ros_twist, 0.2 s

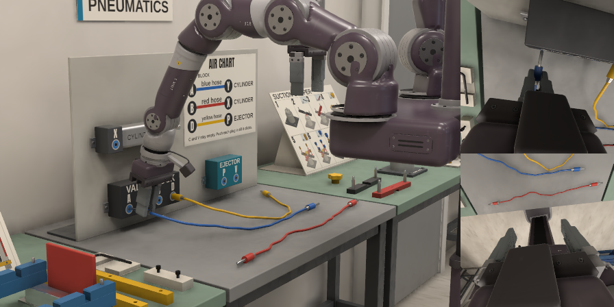R 284 -40 346, 0 0 -100, 0 -100 0, 94. L 586 182 69, 26 -3 -97, -7 -100 1, 14. Base. Camera -421 1400 488, 53 -83 -18, -84 -54 0

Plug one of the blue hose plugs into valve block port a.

right_twist: {linear: {x: 0.000, y: 0.000, z: 0.000}, angular: {x: 0.00, y: 0.00, z: 0.00}}
right_gripper: {position: 0.094}
left_twist: {linear: {x: 0.031, y: 0.000, z: -0.001}, angular: {x: 0.00, y: 0.01, z: -0.01}}
left_gripper: {position: 0.000}
cmd_vel: {linear: {x: 0.000, y: 0.000}, angular: {z: 0.00}}
